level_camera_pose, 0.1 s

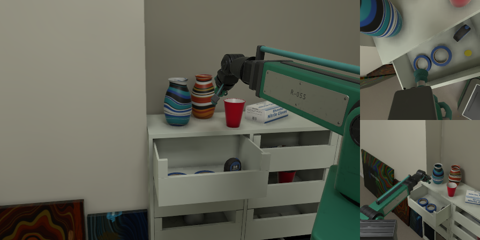R 132 236 1050, -23 79 58, 95 30 -4, 40. Camera 583, 0 28 96, 100 -1 0
R533559512477579558595530496040

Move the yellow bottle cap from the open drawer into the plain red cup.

R541566513483586549591532475040
